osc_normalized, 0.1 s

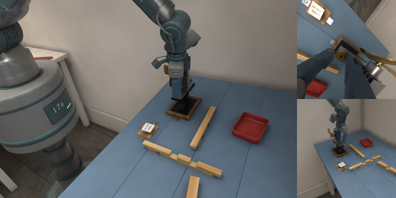R 633 123 934, -4 24 -97, -6 97 24, 34. Base. Camera 733 -509 1340, -28 77 -58, 96 25 -12

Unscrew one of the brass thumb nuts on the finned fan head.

[0.016, -0.009, -0.013, 0.006, 0.010, -0.312, 0.24, 0.000, 0.000, 0.000]
